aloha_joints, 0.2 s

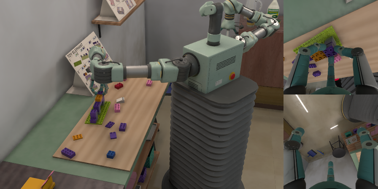R joints 121 90 -88 130 -133 154 91, 261 -429 239, 0 0 -100, 37 93 0, 142, tips 0 -82 147, 71 41 147, -71 41 147. L joints 102 66 -105 98 -120 105 -49, 463 430 97, -2 3 -100, 68 -73 -4, 26, tips 0 18 144, 21 -10 145, -20 -10 145. Torso joints 348. Base. Camera -963 1225 1056, 68 -52 -52, -62 -78 -3
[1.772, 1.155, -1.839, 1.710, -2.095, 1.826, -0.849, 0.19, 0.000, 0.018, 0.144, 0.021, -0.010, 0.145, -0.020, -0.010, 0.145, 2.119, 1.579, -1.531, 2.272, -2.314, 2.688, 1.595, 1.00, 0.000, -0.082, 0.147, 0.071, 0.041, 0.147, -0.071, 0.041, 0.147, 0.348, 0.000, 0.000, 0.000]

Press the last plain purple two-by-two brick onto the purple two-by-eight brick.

[1.767, 1.159, -1.839, 1.720, -2.098, 1.822, -0.841, 0.08, 0.000, 0.000, 0.135, -0.013, 0.003, 0.123, 0.014, 0.003, 0.123, 2.120, 1.579, -1.530, 2.273, -2.314, 2.689, 1.595, 1.00, 0.000, -0.082, 0.147, 0.071, 0.041, 0.147, -0.071, 0.041, 0.147, 0.348, 0.000, 0.000, 0.000]
